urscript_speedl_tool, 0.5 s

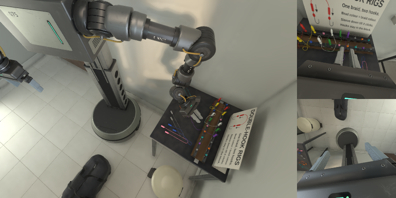R -532 500 354, 0 100 0, -97 0 25, 110. L 271 790 312, 64 58 -50, -62 0 -79, 18. Base. Camera 1689, -2 87 49, 100 3 0

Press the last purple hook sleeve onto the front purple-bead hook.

speedl(in_tool([0.000, 0.000, 0.000, 0.00, 0.00, 0.00]), a=5) # right
rq_move(0) # right
speedl(in_tool([-0.145, -0.045, -0.098, -0.09, -0.68, 0.10]), a=5) # left
rq_move(214) # left
set_base([0.000, 0.000, 0.000])
